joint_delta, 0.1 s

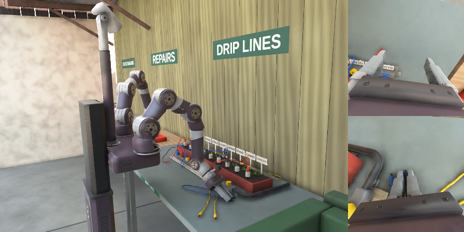R joints -1 38 69 73 -115 50 0, 410 -337 18, 34 -69 -64, -90 -44 0, 11. L joints 43 21 32 100 0 27 -43, 323 434 155, 0 0 -100, 0 100 0, 94. Torso joints 785. Base. Camera -347 -1278 636, 44 88 -17, 89 -46 -4

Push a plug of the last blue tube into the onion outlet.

R503500499502502494496489 L500498500501500500500500 B500500500
